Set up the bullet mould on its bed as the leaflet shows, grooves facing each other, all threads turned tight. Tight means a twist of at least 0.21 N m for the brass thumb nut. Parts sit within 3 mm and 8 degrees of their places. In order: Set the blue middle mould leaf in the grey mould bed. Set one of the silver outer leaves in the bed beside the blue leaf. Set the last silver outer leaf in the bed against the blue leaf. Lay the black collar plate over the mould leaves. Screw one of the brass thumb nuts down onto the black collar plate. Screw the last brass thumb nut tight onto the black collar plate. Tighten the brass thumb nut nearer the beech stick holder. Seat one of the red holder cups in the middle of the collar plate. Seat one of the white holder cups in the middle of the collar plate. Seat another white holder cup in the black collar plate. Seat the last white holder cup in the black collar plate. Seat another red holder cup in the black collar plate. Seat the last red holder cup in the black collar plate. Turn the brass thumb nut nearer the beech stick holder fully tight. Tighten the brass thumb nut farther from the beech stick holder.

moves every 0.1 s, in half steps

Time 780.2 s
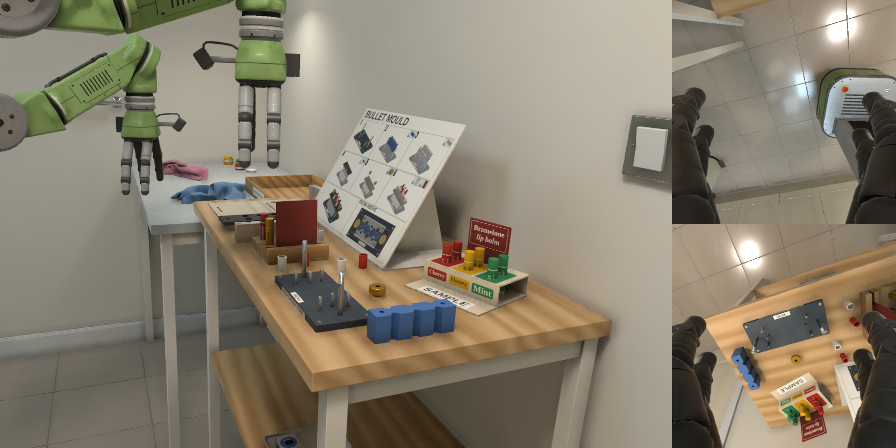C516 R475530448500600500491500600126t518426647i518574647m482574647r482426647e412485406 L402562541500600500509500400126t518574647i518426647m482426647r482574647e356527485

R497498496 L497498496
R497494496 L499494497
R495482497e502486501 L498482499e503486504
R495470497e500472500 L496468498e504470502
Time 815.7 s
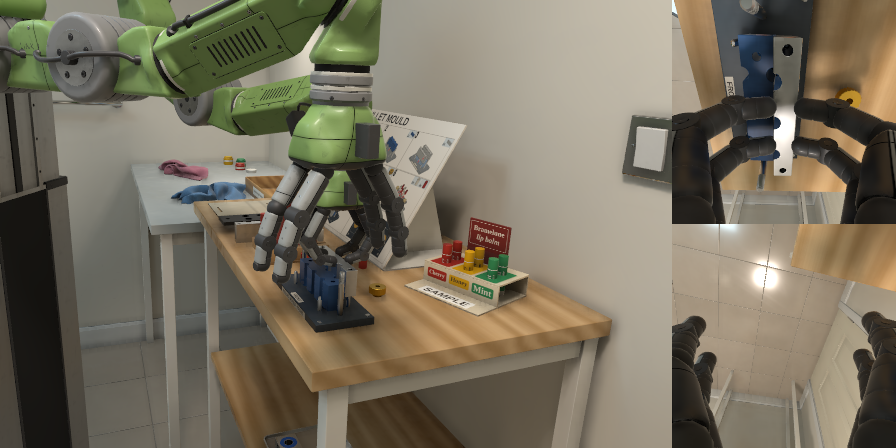C516 R501547385500600500581500558126t518426647i518574647m482574647r482426647e433501418 L503573452500600500593500538012t518515630i518486630m482486631r482515631e444515503

hold
hold
hold
L499490502
L499484502
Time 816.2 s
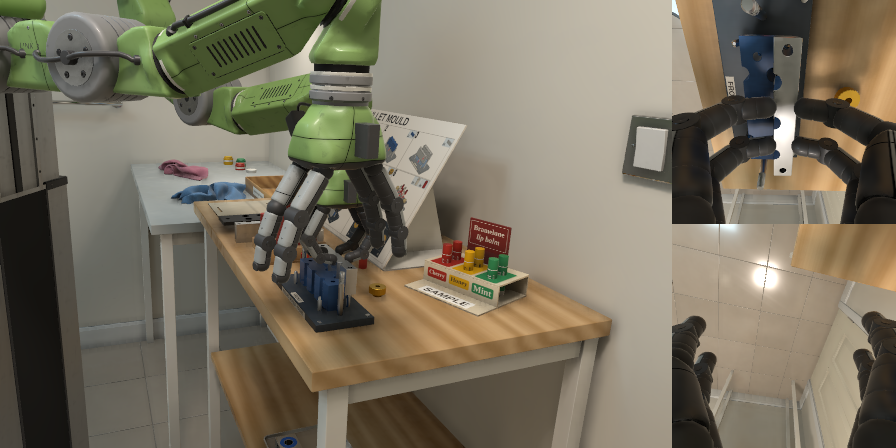C516 R501547385500600500581500558126t518426647i518574647m482574647r482426647e433501418 L503572452500600500593500538012t518515630i518486630m482486631r482515631e444515503

L501484502r500475482
L503488505
hold
hold
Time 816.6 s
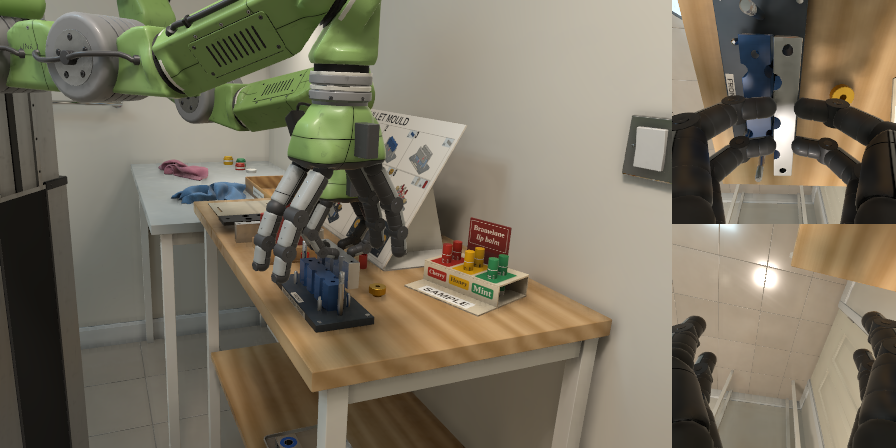C516 R501547385500600500581500558126t518426647i518574647m482574647r482426647e433501418 L504570453500600500593500538012t518515630i518486630m482486631r482515631e445514502

L499498502
hold
hold
L494500500
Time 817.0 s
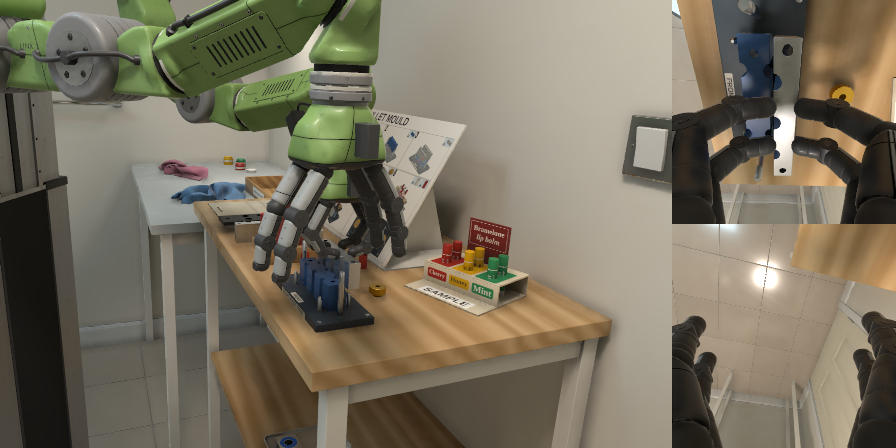C516 R501547385500600500581500558126t518426647i518574647m482574647r482426647e433501418 L504570452500600500593500538012t518515630i518486630m482486631r482515631e445514502

L492502500
L494506500
L495508503
L497508503
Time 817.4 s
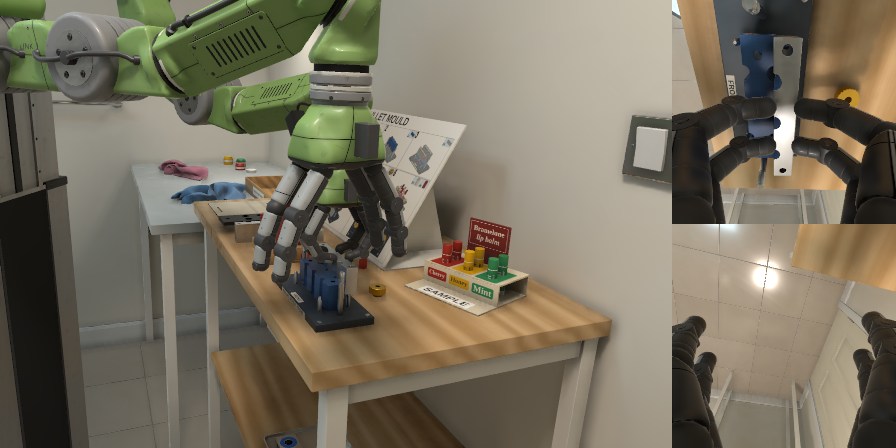C516 R501547385500600500581500558126t518426647i518574647m482574647r482426647e433501418 L503573452500600500593500538012t518515630i518486630m482486631r482515631e445515502

L498506501
L499506502
L498508501
L498510501
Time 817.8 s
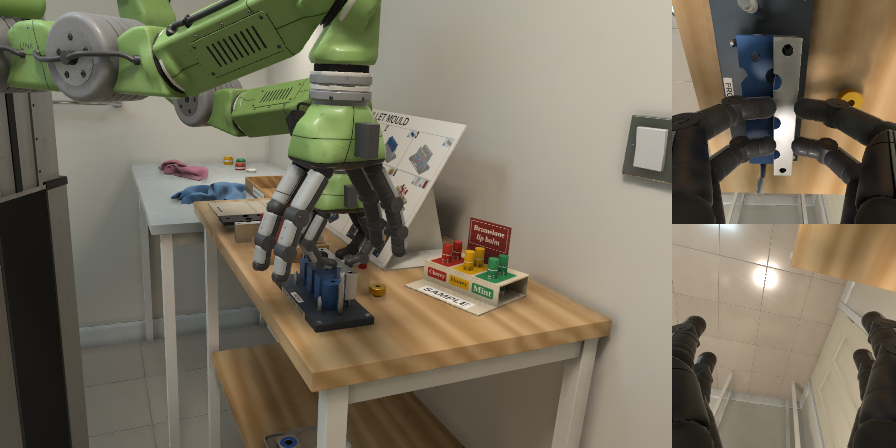C516 R501547385500600500581500558126t518426647i518574647m482574647r482426647e433501418 L503575452500600500593500538012t518515630i518486630m482486631r482514631e445516502

L498508501
L498508501
L498508501
hold
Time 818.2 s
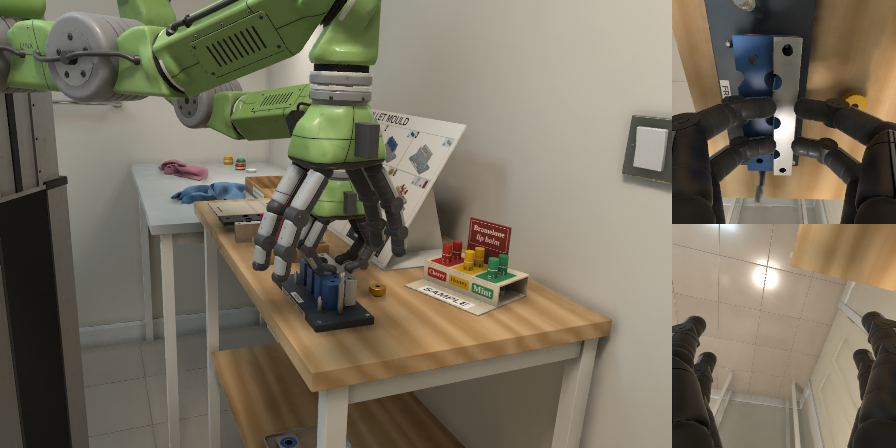C516 R501547385500600500581500558126t518426647i518574647m482574647r482426647e433501418 L503577452500600500593500538012t518515630i518486630m482486631r482514631e445516502

L498498501
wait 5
Lt500487492i500523485m500523484
Lt500493497i500512494m500512494r500487493
Lt500501500i500501500m500501500r500499500
Li500499500m500499500r500501500
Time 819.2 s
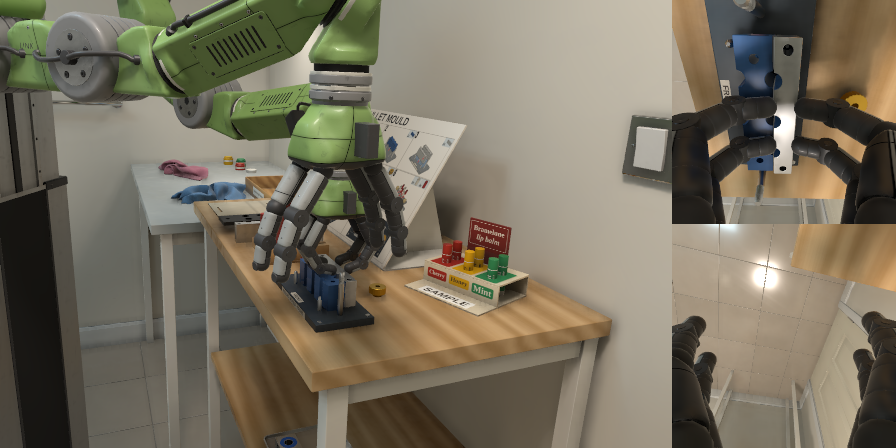C516 R501547385500600500581500558126t518426647i518574647m482574647r482426647e433501418 L503577452500600500593500538013t518515630i518487631m482486631r482515631e444517502

Lt500502500i500498500m500498500r500502500
Lt500503500i500497500m500497500r500503500
L499500504t500506500i500493500m500493500r500506500
Li500493500m500493500r500506500
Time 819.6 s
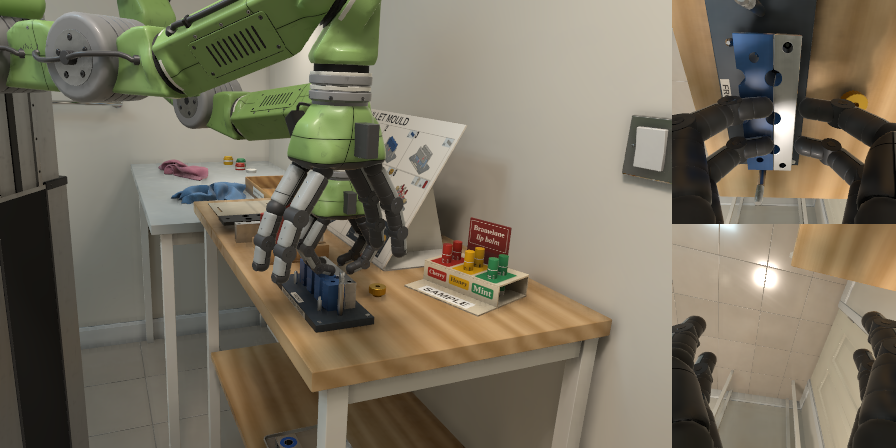C516 R501547385500600500581500558126t518426647i518574647m482574647r482426647e433501418 L503577452500600500593500538021t518519630i518483630m482482630r482518631e445517502

Lt500504500i500494500m500494500
Li500496500m500495500
Li500497500
hold
hold
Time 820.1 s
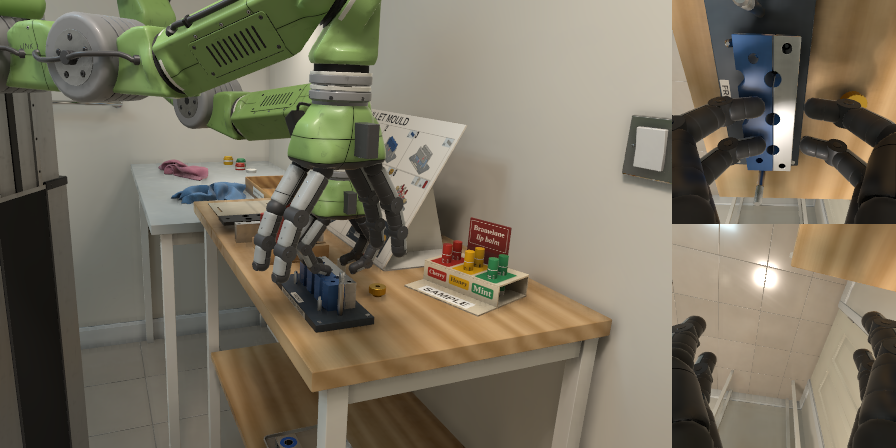C516 R501547385500600500581500558126t518426647i518574647m482574647r482426647e433501418 L503577452500600500593500538029t518522630i518477630m482477630r482522631e445517502

L495490503
L492476506
L483466518i500501500m500501500
L471462531
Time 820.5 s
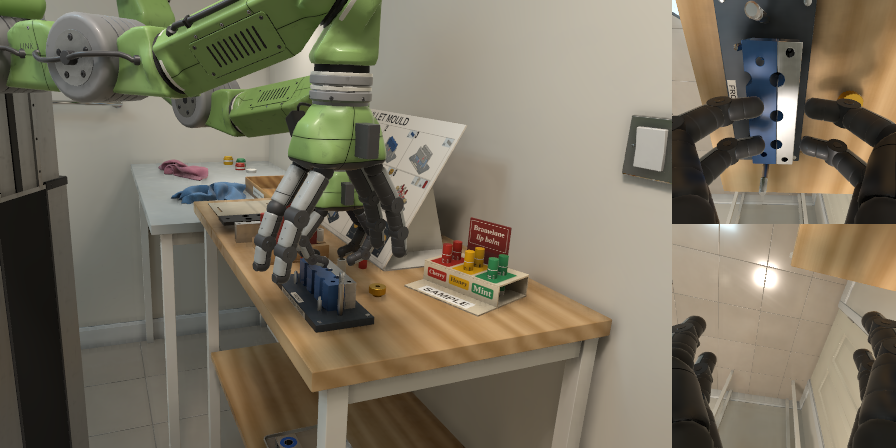C516 R501547385500600500581500558126t518426647i518574647m482574647r482426647e433501418 L502574453500600500593500538029t518522630i518477630m482476630r482522631e443516504

L469464554500494500500
L476466574500488500500
L489468594502484501500
L503466611502478501500
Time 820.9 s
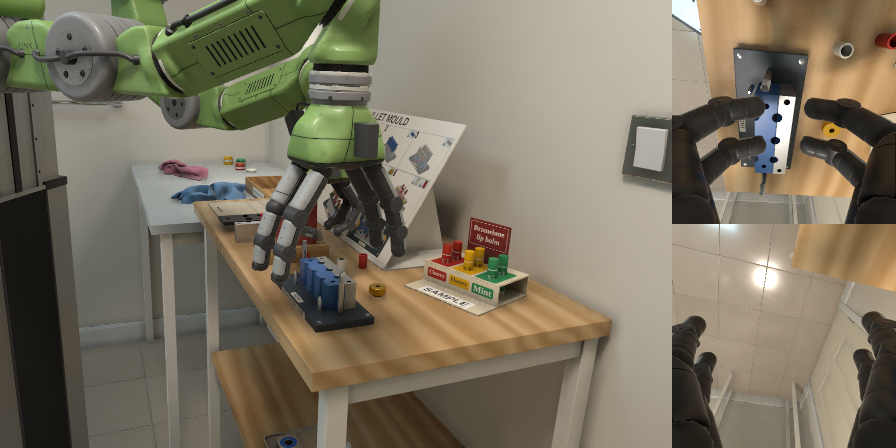C516 R501547385500600500581500558126t518426647i518574647m482574647r482426647e433501418 L497565468501600500589499545028t518522630i518478630m482477630r482522631e436518514

L513468620501472502500
L517470621501470502500
L519472621502468501500
L519476621502466501500
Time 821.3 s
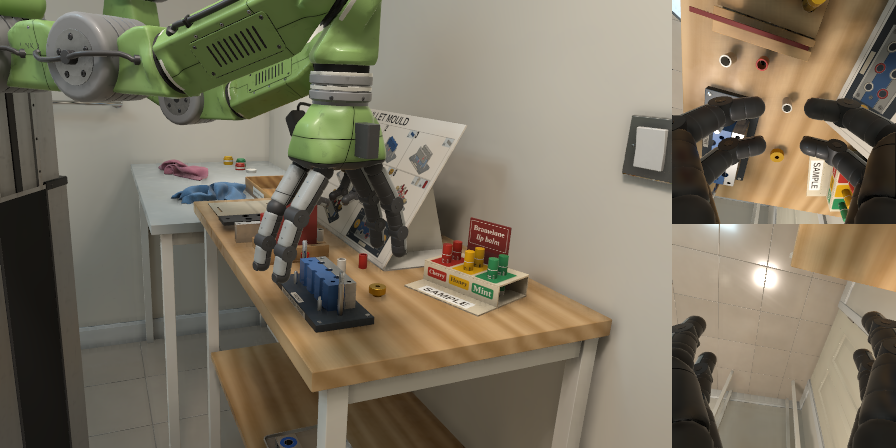C516 R501547385500600500581500558126t518426647i518574647m482574647r482426647e433501418 L500559490500600499580500560028t518522630i518478630m482477630r482522631e432517524

L518480625502462501500
L518484625502460501500
L516486626502460501500
L511488627502460501500
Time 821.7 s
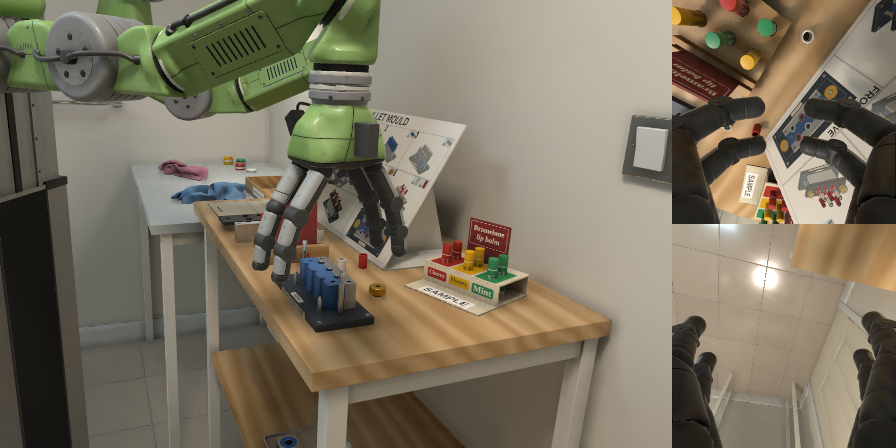C516 R501547385500600500581500558126t518426647i518574647m482574647r482426647e433501418 L505555520500600499557500582028t518522630i518478630m482477630r482522631e432515531

L506488626502458501500
L497488626502458501500
L487488625502458501500
L479490623502460501500
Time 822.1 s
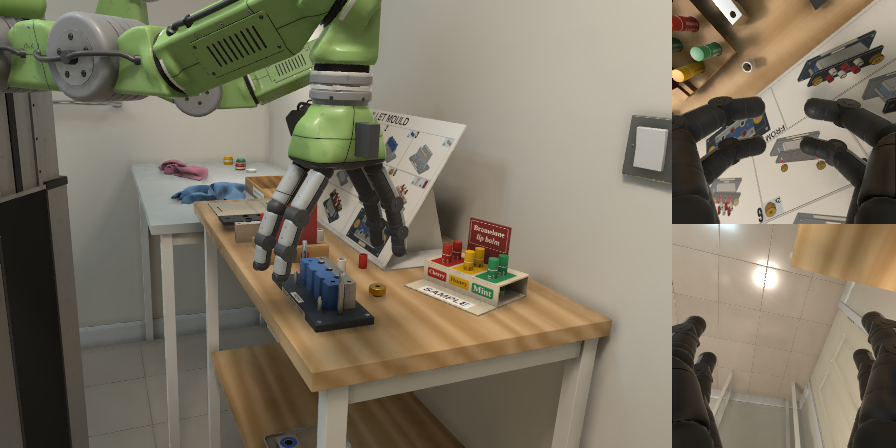C516 R501547385500600500581500558126t518426647i518574647m482574647r482426647e433501418 L506553543500600499532501595028t518522630i518478630m482477630r482522631e432514538

L472496621502460501500
L465500621502460499500
L458508619502462499500
L451516613502466501500
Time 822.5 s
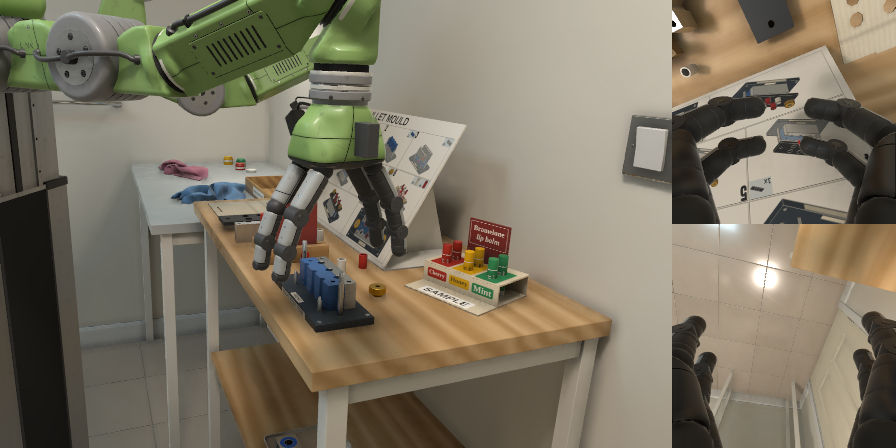C516 R501547385500600500581500558126t518426647i518574647m482574647r482426647e433501418 L500553569501600499503501600028t518522630i518478630m482477630r482522631e430515545

L451528607502470501500
L453542599502472501500
L455554589502476501500
L457564584502482501500
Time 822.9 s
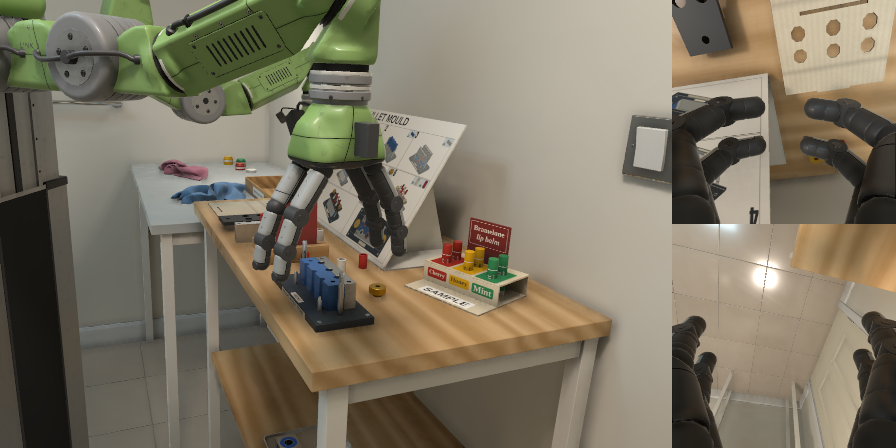C516 R501547385500600500581500558126t518426647i518574647m482574647r482426647e433501418 L488562594500600499479501598028t518522630i518478630m482477630r482522631e428520551

L464564571502486501500
L470556556502488501500
L478542542502492499500
L484528527502496499500
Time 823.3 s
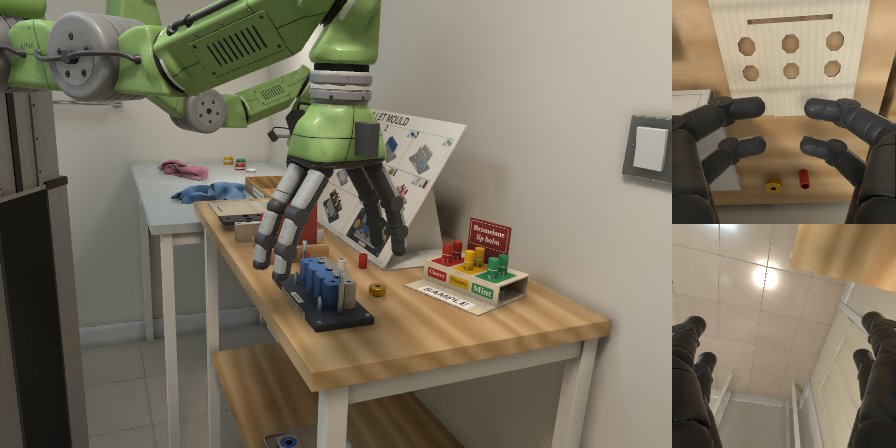C516 R501546386500600500581500558126t518426647i518574647m482574647r482426647e433501418 L482574607500600499470501595028t518522630i518478630m482477630r482522631e427525555

L490516514
hold
hold
hold
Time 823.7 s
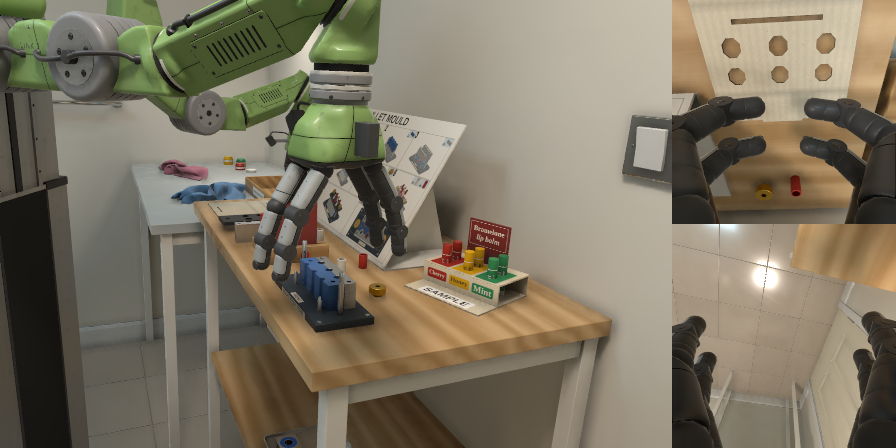C516 R501547386500600500581500558126t518426647i518574647m482574647r482426647e433501418 L481576609500600500470500595028t518522630i518478630m482477630r482522631e427526556

hold
hold
L499498498
L499498496
hold
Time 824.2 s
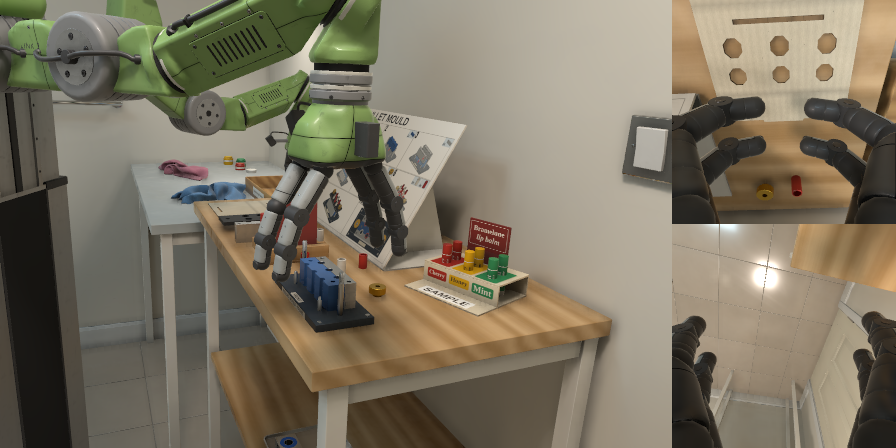C516 R501547386500600500581500558126t518426647i518574647m482574647r482426647e433501418 L481576609500600500470500595028t518522630i518478630m482477630r482522631e427526555

hold
hold
B498503500
B493512500
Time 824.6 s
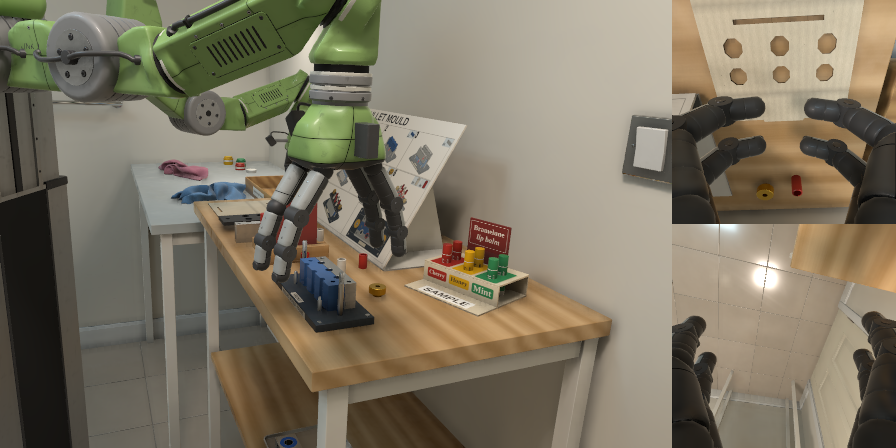C516 R501547386500600500581500558126t518426647i518574647m482574647r482426647e433501418 L481576609500600500470500595028t518522630i518478630m482477630r482522631e427526556

B487524500
B480536500
B475545500
B472551500
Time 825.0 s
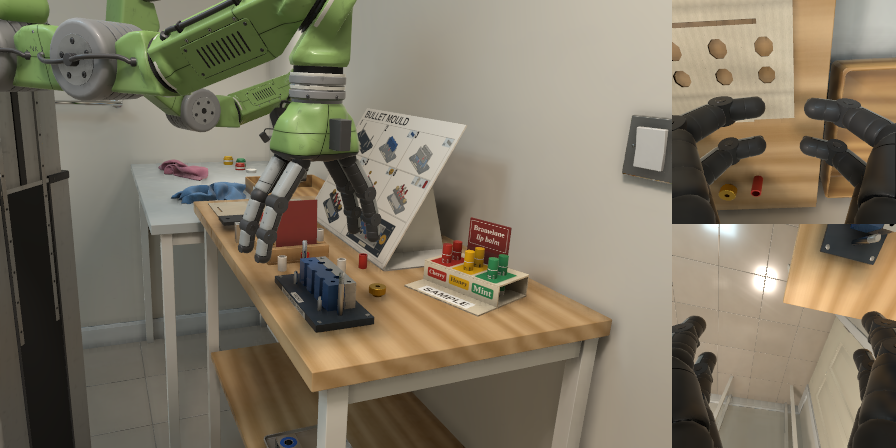C516 R494547403500600501581500558126t518426647i518574647m482574647r482426647e426501434 L474576627500600500470500595028t518522630i518478630m482477630r482522631e421526571

B471553500
B472551499
B475545499
B479537500
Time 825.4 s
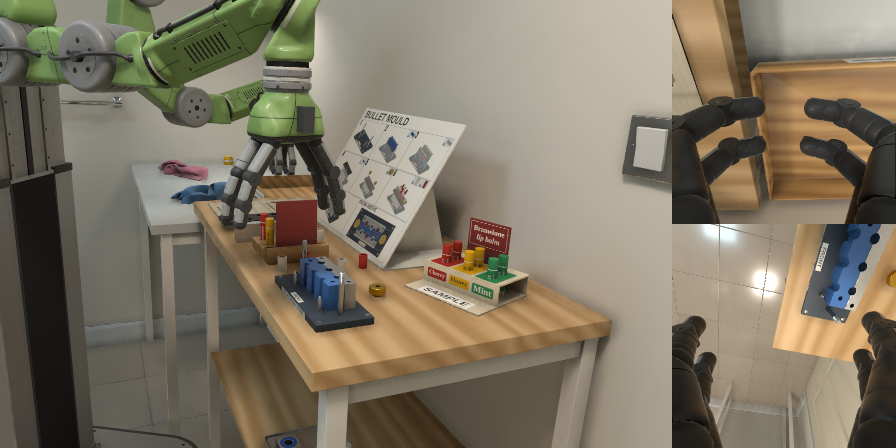C516 R485546428500600500581500558126t518426647i518574647m482574647r482426647e418501457 L466577651500600500470500595028t518522630i518478630m482477630r482522631e412526594

B485527500
B492515500
hold
hold
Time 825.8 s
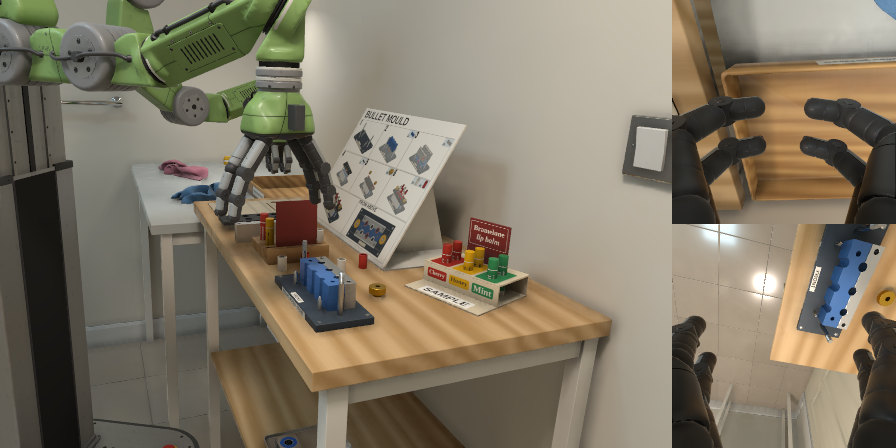C516 R482546433500600500581500558126t518426647i518574647m482574647r482426647e415501465 L463576657500600500470500595028t518522630i518478630m482477630r482522631e409526602

hold
hold
hold
hold
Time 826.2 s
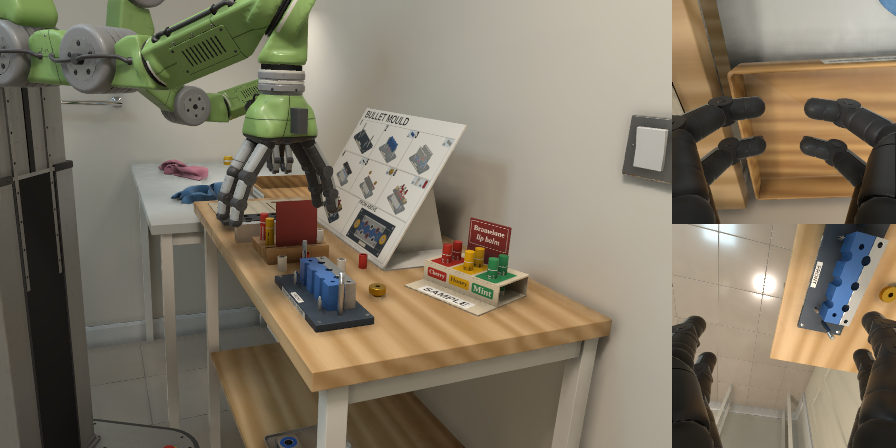C516 R483547431500600500581500558126t518426647i518574647m482574647r482426647e415501465 L464576655500600500470500595028t518522630i518478630m482477630r482522631e409526602

hold
hold
hold
L499498496
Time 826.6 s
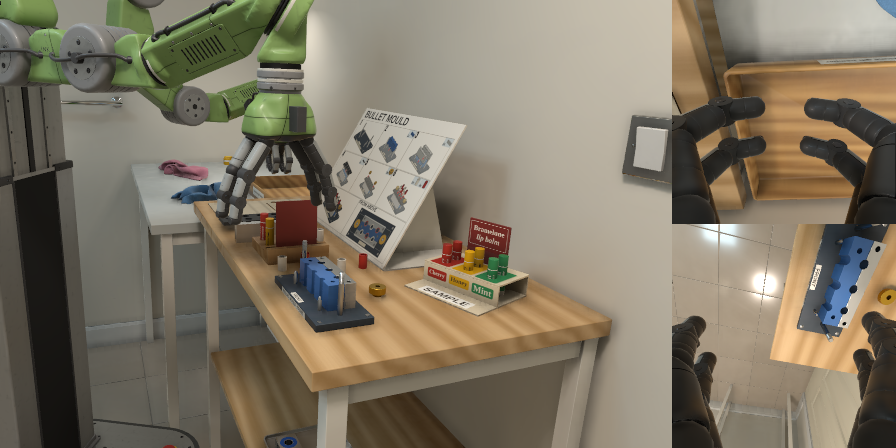C516 R483546433500600500581500558126t518426647i518574647m482574647r482426647e415501465 L464576656500600500470500595028t518522630i518478630m482477630r482522631e409526602

R497500505500494500500
R492500521500482500500
R488500546500464500500
R485502573500444500500
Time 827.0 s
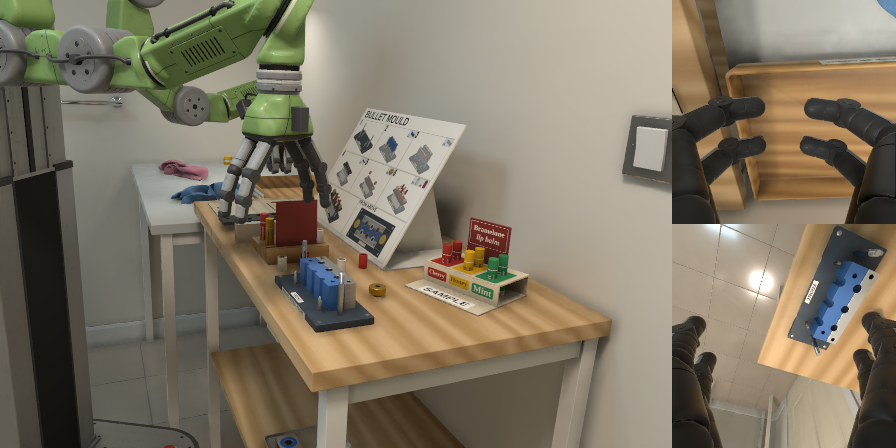C516 R482547439500600500568500573126t518426647i518574647m482574647r482426647e413502467 L464576655500600500470500595028t518522630i518478630m482477630r482522631e409526602

R483504593500426500500
R481506603500416500500
R480506606500412500500e468516541 Le502498501
R479508608502410501500e474522536
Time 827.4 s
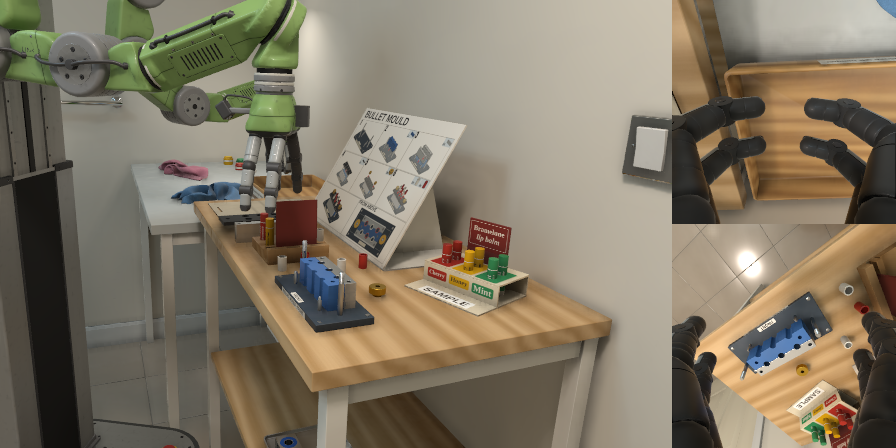C516 R478548462501600499512501599126t518426647i518574647m482574647r482426647e405503477 L464576656500600500470500595028t518522630i518478630m482477630r482522631e409526602

R481508611502410501500e477522533 Le502500501
R479506608502410501500e479518532 Le500498500
R479506608502410501500e482510528
R479508608502410501500e486510527 Le500496500
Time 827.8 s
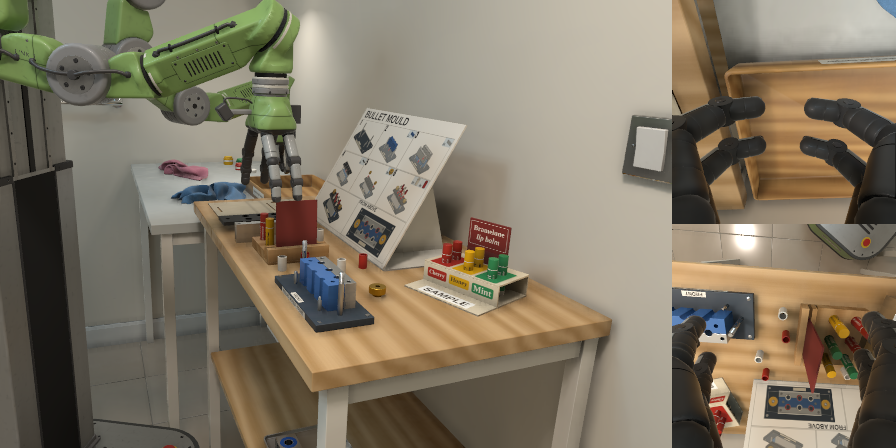C516 R474550486500600500447501585126t518426647i518574647m482574647r482426647e400507484 L464576656500600500470500595028t518522630i518478630m482477630r482522631e409525602

R479508608502410501500
R480512606502410501500 L498498499
R480520606502410501500
R479530608502410501500
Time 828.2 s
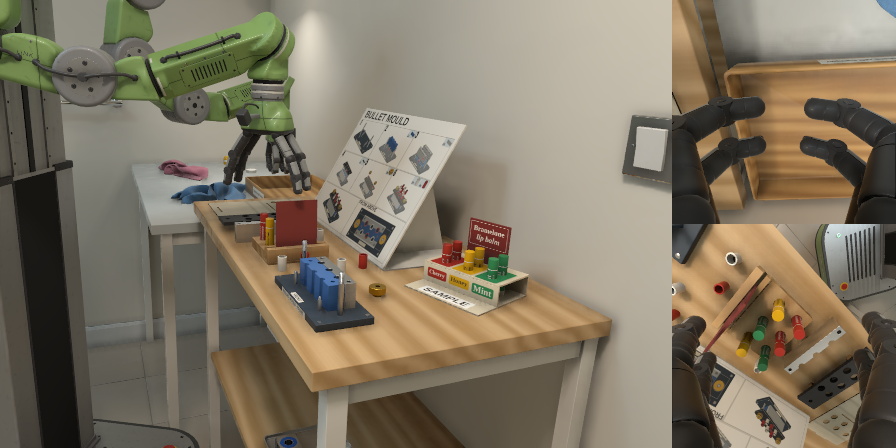C516 R470554510500600500405500532126t518426647i518574647m482574647r482426647e398508490 L464576656500600500470500595028t518522630i518478630m482477630r482522631e409525602

R481542603500416500500
R483558595502422499500
R485564581502432499500
R488562561502448499500
